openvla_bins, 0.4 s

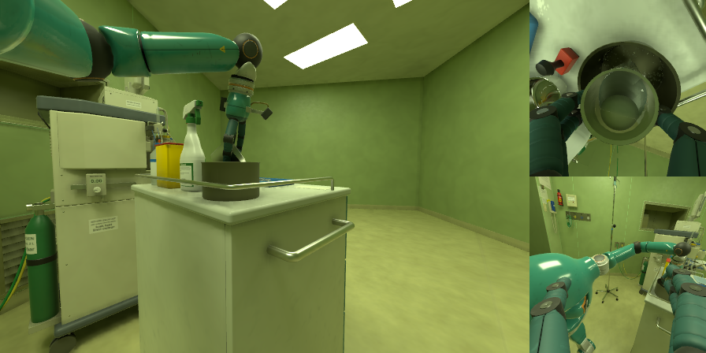R 223 -261 50, -97 6 23, 21 -20 96, 126, tips 0 -75 146, 12 74 147, -12 74 147. L -87 -55 508, -20 94 28, -3 28 -96, 71, tips 0 47 145, 12 -43 146, -12 -40 147. Camera 999, 0 -100 -5

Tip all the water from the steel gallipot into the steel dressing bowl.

128 128 128 128 128 128 255 128 128 128 128 128 128 128 128 128 136 129 126 140 147 181 114 128 128 128 128 128 128 128 128 128
